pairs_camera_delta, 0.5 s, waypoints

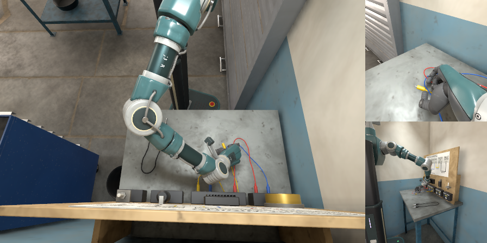R 186 116 867, -9 -4 100, 95 -32 7, 12, tips 17 28 106, 17 66 108, 6 43 74, -10 40 66, -21 39 60. Base. Camera 1705, -5 -37 -93

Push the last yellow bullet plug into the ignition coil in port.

position x=-2 y=-11 z=+17 rotation rx=+1.7 ry=-0.7 rz=-0.5 grip=-1 thumb thumb_x=+0 thumb_y=-1 thumb_z=+0 index index_x=+0 index_y=+0 index_z=+0 middle middle_x=+0 middle_y=+0 middle_z=+0 ring ring_x=+0 ring_y=+0 ring_z=+0 little little_x=+0 little_y=+0 little_z=+0 | base forward=+0 left=+0 turn_left=+0.0
